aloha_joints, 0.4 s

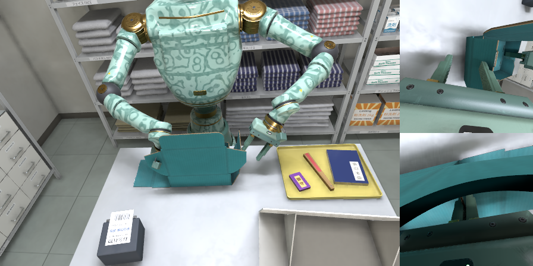R joints 65 22 -81 79 96 -100 86, 485 -113 33, -4 0 -100, 1 -100 0, 2. L joints 63 56 -77 101 103 -55 45, 492 196 115, 23 -54 -81, -16 -84 52, 54. Torso joints 380. Base. Camera 1160 119 827, -74 -11 -66, -4 99 -11
[1.104, 0.983, -1.339, 1.760, 1.797, -0.966, 0.790, 0.49, 1.135, 0.392, -1.411, 1.377, 1.677, -1.747, 1.502, 0.02, 0.380, 0.000, 0.000, 0.000]

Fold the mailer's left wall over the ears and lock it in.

[1.170, 0.851, -1.409, 1.849, 1.506, -1.057, 1.183, 0.50, 1.132, 0.389, -1.411, 1.369, 1.672, -1.743, 1.498, 0.00, 0.380, 0.000, 0.000, 0.000]
